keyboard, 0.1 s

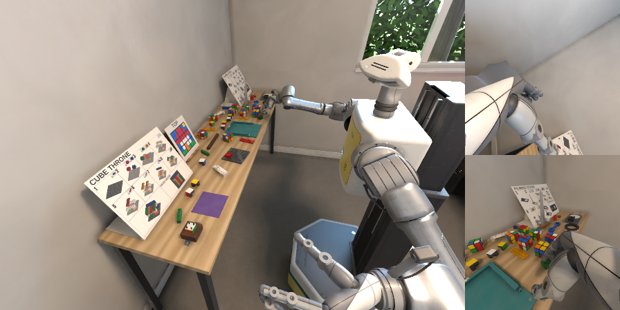R 184 605 1427, -61 79 1, 1 0 100, 35, tips 13 15 134, 16 86 135, 7 47 80, -11 43 71. L 71 382 205, -77 -5 64, 64 -12 76, 104, tips 9 10 133, 25 -112 135, 6 -113 135, -11 -113 131. Base. Camera 711, -4 56 82, 100 7 0

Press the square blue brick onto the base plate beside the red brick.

R> d13 f1 w21 e3
